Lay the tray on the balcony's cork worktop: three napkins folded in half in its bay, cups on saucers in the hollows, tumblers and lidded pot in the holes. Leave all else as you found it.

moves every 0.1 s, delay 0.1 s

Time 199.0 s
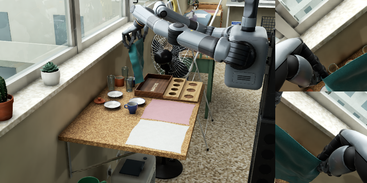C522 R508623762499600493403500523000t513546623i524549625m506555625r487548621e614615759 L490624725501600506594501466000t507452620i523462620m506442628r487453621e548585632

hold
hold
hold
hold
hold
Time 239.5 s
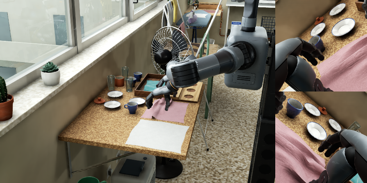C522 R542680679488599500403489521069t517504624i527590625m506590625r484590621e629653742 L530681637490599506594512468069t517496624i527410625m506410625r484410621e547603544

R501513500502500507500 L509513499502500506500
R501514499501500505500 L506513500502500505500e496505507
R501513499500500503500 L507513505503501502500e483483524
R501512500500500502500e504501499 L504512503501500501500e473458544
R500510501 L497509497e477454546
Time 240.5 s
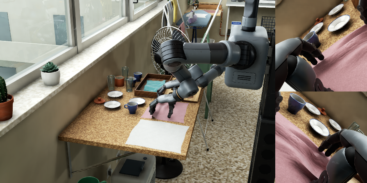C522 R542689679479598502404479521070t517503623i527590625m506590625r484590621e635654741 L533690637482598510593521469070t518496624i528410625m506410624r484410621e536589564

hold
R499501500 Lt498502499
hold
R500502499
Lt498502500
R500502500
R500502500500500501500 Lt497502500
R501502499 L501502499
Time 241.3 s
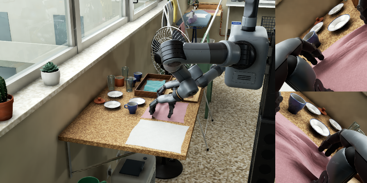C522 R542689679480598502404480521070t516503623i527590625m506590625r484590621e635654741 L533690637482598509593520469070t518496623i528410625m506410624r484410621e536589564

R504502499 L502502499
R506502498 L504502498
R507502498t501498500 L505502498t497503500
R508502497t501496500 L505502498
R508502497t501495500 L505502498t498506500
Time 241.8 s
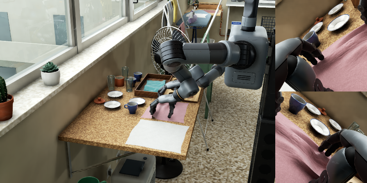C522 R544689678479598502405479521067t517507624i527590625m506590625r484590621e637654741 L534690637482598509593520469067t516494624i528410625m506410624r484410621e536589564

R508502498t501493500 L505502497
R508502498t501492500 L505502497t499508499
R508503497t500491500 L506502498t499509499
R508503497 L506502498t499509499
R508503498t500490499 L506502498t500509499
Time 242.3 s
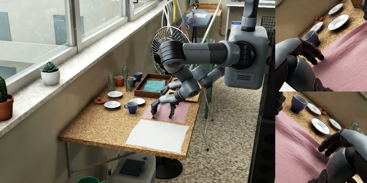C522 R548689677479598502405479521066t517507624i527590625m506590625r484590621e639654741 L536690636482598509593520469068t515495624i528410625m506410624r484410621e536589564

R508503498 L506502498t500509499
R509502497t499489498 L506502499
R509502497 L506502499t500509499
R508502498t499491498 L506501498t501509499
R508502498 L506501498
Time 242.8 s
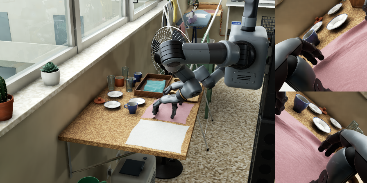C522 R551689676479598502405479521072t517502623i527590625m506590625r484590621e642654741 L537690636482598509593520469070t516497624i528410625m506410624r484410621e536589566

R508502498 L505502499t501507499
R508502498 L505502499
Rt500496500 L505502499t501505499
R503502499
Rt500497500 L503501500t501505499
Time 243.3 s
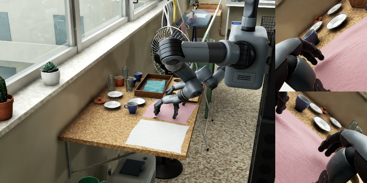C522 R554689675479598502405479521073t517501623i527590625m506590625r484590621e643654741 L539690635482598509593520469072t516498623i528410625m506410624r484410621e536588567

hold
hold
R501499500500500498500t500497500 L501498501500500499500t501503500e499488515
R500496501500500496500 L500495501499500498500t501502500
R498495502499500495500t499500500 L497495503498500496500t500498500
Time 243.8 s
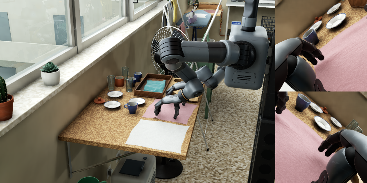C522 R555689675480598502404480521073t517500623i527590625m506590625r484590621e643655741 L540690635482598509593520469075t517501623i528410625m506410624r484410621e535586570

R496497501498500493500t500503500 L496498503497499493500t500496501
R496500500498500492500t500504500 L496501503497500491500t499496501
R496503501498500492500 L496504503497500491500
R498506501499500494500 L497505502498500494500
R499507501 L499506502499500497500t500499500
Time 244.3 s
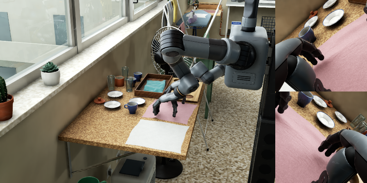C522 R553689676494600499402495521071t517502623i527590625m506590625r484590621e638656740 L538690637496600504595505469072t517498624i528410625m506410624r484410621e536580570

R500506500500500499500 L500506501499500498500
R501505500 L500505500
R500503500 L500503499
R500501500
hold
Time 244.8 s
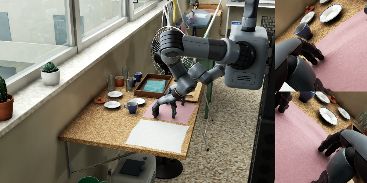C522 R553691676496600498402497521071t517502623i527590625m506590625r484590621e638656740 L538692637498600503595502469071t517497624i528410625m506410624r484410621e536581571

hold
R500502500 L500501500
R500502500500500500500t500501501 L500502500
R500503500 L500503500
hold
R500504500
Rt501501500
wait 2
R500503501
hold
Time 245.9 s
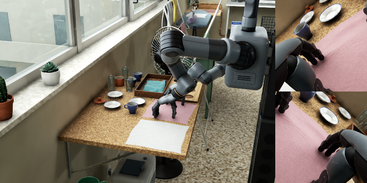C522 R553691676497600498402497521071t517503624i527590625m506590625r484590621e638656740 L538692637499600503595502469071t516497624i528410625m506410624r484410621e536581571

R500503500t501501500 L500503500
Lt501500499
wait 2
Lt501500500
hold
R499504500500500500500 Lt501500501
hold
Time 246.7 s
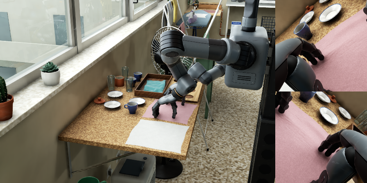C522 R553691676497600498402497521071t516503624i527590625m506590625r484590621e638656740 L538692637499600503595502469071t516497623i528410625m506409624r484410621e536581571

R500503500500500499500t502501500
hold
R500504500
Rt500501500
Rt500501500 Lt502500500
hold
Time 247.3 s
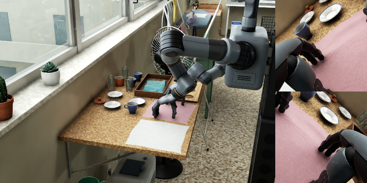C522 R553691676498600498402498521070t517503623i527590625m506590624r484590621e637656739 L538692637499600503595502469071t517497623i528410625m506409624r484410621e536581571

hold
Rt499506500i499495500m500495500r500495500 Lt501494500i500505500m500505500r501505500
L500504500500500500500t500494500
Ri499495500r500495500 L500503500r500505500
Rt500506500i500495500m500495500r500495500 Lt500493500i500505500m500501500r500505500
Rt500502500r500495500 L499503500r500505500
Rt500501500 Lt500493500i500504500
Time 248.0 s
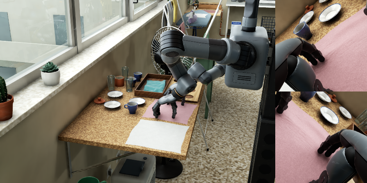C522 R553691676498600498402498521064t517505623i527582625m506589624r484583621e637656739 L538692637499600502595502469065t516495623i527417625m506410624r484417621e536581571

Rm500495500 Lt501491500m500503500
Ri500499500 Lt501478499i499509499m500507500r500501500
Lt503465495i499516498m500512499r500501500
Rm500495500 Lt503462493i499518497m500513499r500502500
Lt503471493i499514497m500512498r501507500
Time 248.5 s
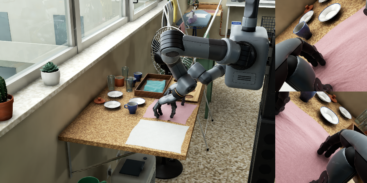C522 R553691676498600498402498521063t517504623i527581625m506587624r484581621e637656739 L538692637499600502595502469025t518468621i525432623m506419624r484420621e536581571

Lt500492499i499507499m500510500r501511500
Rm500495500 Lt499506503i500501501r501511500
Rt500505500i500499500m500499500r500499500 Lt499510504i500498502r501509500
Rt501519500i499491499m500496500r500497500 Lt499509503r501506500
Rt502532497i499484498m500492499 Lt499506502m500505500r500505500
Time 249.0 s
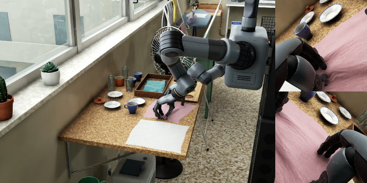C522 R553691676498600498402498521061t517505623i526579625m506586624r484580621e637656739 L537692637498600503595503468018t518466621i525437623m506426624r486434621e536581571

R500504501t502539494i499481497m500488499r500497500 Lt499505502i500499501
Rt502532494m500489499r500495500 Lm500504500
Rt501518495i499491498m500490499r501490500 Lt500504501r500501500
Rt499479504i501516503m500501502r500501500 Lr500501500
Rt498472505i502521503m500507502r499507500 Lm500502500
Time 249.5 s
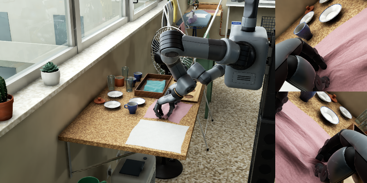C522 R553692676498600498402498521014t518537619i525562622m506574623r485572621e637656739 L537692637499600503595502468020t518469622i525437624m506428624r486437621e536581571

Rm500510502 Lt499504501r500501500
Rt499484501i501511500m500510501 Li500499500
Rt499487501m500508501
Rt499487501i500501500m500507501 L502503499500500499500
Rt499487501i500499500 Lt499504501
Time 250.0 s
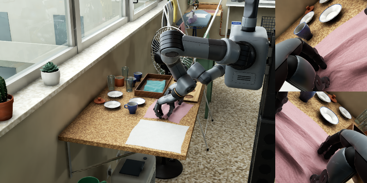C522 R553691676498600498402498521049t517516623i527582624m506582624r484581621e637656739 L537692637499600503595502469020t517469622i525436624m506428624r486438621e536581571

Rm500504501
Rt500489500
Rt500490500m500502501
R502505500500500500500 Lt499505501
Rm500501501
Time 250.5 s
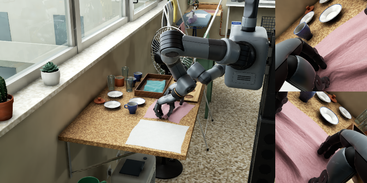C522 R553691676497600498402498521055t517511624i527581624m506583625r484581621e637656739 L537692637499600503595502469020t517469622i525436624m506428624r486438621e536581571

hold
Rm500501500 Li500499500r500499500
Rt500494500 L502503499500500500500i500497500m500503500r500496500
R502504500m500500501 Li500496500r499494500
R502504500500500500500 Lt499506501m500503500
Rt500495500m500499500 L502504499500500500500t499507501m500504500
hold
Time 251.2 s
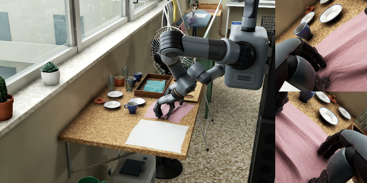C522 R553691676497600498402497521055t517510624i527581624m506583625r484581621e638656739 L537692637498600503595503469022t517470622i525433624m506429624r486432621e536581571

R502505499t500496500 Lt499508502i500499501m500504500
Rt499496500m500499500 L503503499t499509502m500505500
Rt500497500 Lt499509502
R502504500 Lt499510502
Rt500498500m500498500 Lm500504499
Lt499510502
Lt499511502
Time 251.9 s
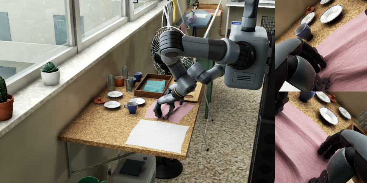C522 R553691676497600498402498521054t517511624i527581624m506582625r484581621e638656739 L537692637498600503595503469022t517471623i525432625m506434625r486432621e536581571

Rt500499500 Lt499512502m500500499
Lt499513502m500498500
R502505500m500497499 L503503498t499514501
Lm500498501
Rt500500501 Lt499514501
Rm500501500
hold
